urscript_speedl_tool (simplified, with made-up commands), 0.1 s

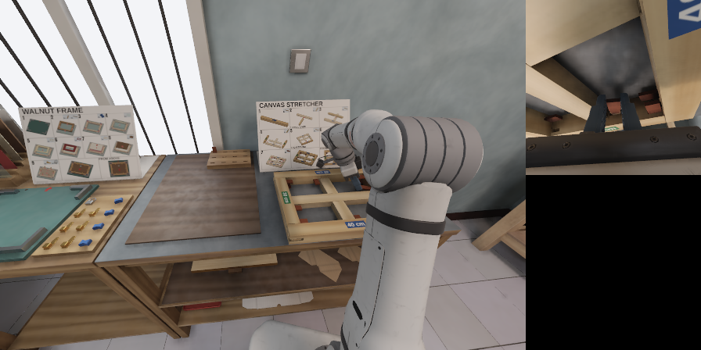R 364 432 517, 55 82 -14, 24 0 97, 19. Base. Camera 461, 0 60 80, 100 0 0

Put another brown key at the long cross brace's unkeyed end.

speedl(in_tool([-0.024, 0.003, 0.024, 0.00, 0.00, 0.00]), a=5)
rq_move(214)
set_base([0.000, 0.000, 0.00])
